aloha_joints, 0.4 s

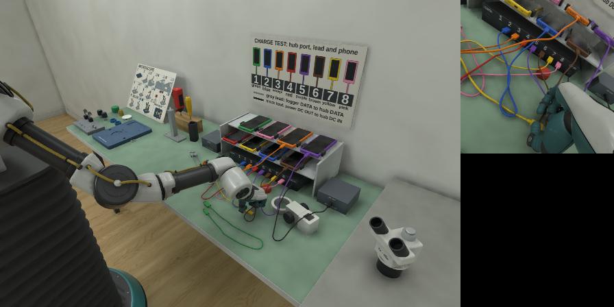R joints 21 45 56 62 -51 -21, 472 -585 768, 2 14 -99, 99 -15 0, 5, tips 18 32 106, 18 62 107, 6 43 74, -10 40 66, -21 39 59. Torso joints 359. Base. Camera -155 -947 1442, 70 48 -52, 54 -84 -4
[0.359, 0.789, 0.971, 1.087, -0.882, -0.358, 0.05, 0.018, 0.032, 0.106, 0.018, 0.062, 0.107, 0.006, 0.043, 0.074, -0.010, 0.040, 0.066, -0.021, 0.039, 0.059, 0.359, 0.000, 0.000, 0.000]

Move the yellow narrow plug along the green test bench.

[0.398, 0.743, 0.881, 1.084, -0.849, -0.434, 0.03, 0.018, 0.032, 0.107, 0.018, 0.062, 0.108, 0.006, 0.043, 0.075, -0.010, 0.040, 0.067, -0.021, 0.039, 0.060, 0.359, 0.000, 0.000, 0.000]
